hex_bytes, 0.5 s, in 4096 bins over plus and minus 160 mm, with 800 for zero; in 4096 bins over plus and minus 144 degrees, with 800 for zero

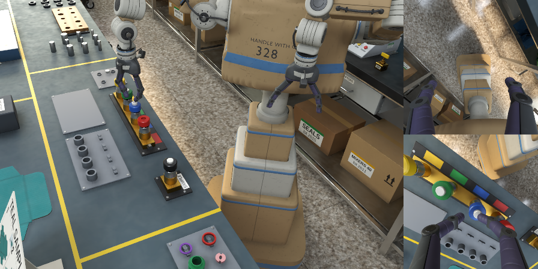R -215 703 1075, 1 100 0, 85 -1 -53, 24, tips 0 -20 146, 0 21 147. L 305 635 940, 0 100 0, -99 0 15, 126, tips 0 75 146, 0 -74 147. Base. Camera 828, 2 63 78, 100 -4 0

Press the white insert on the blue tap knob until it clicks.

8087F78B2800800800CF78008008008008008007FC7F67FF800800800000800800800800800800800800800
